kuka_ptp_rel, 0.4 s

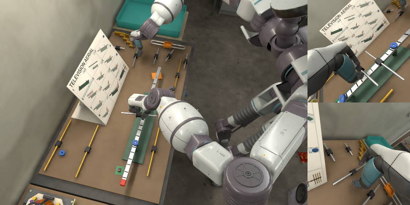R joints 115 69 -112 114 50 -90 124, 635 -473 91, 0 0 -100, 31 -95 0, 39, tips 21 17 153, 21 98 155, 8 54 93. L joints 118 43 -109 116 56 -47 50, 671 32 137, 1 1 -100, -78 62 0, 14, tips 21 -35 153, 23 -82 154, 9 -56 78. Torso joints 467. Base. Camera 730 688 1119, -11 -59 -80, -99 13 5

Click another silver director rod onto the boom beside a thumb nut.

R: PTP_REL {A1 -2.39, A2 -0.45, A3 0.05, A4 -2.64, A5 -0.13, A6 0.85, A7 2.99}
R: GRIP(38.8)
L: PTP_REL {A1 -0.72, A2 -0.08, A3 -1.12, A4 0.67, A5 1.00, A6 3.14, A7 -5.34}
L: GRIP(0.2)
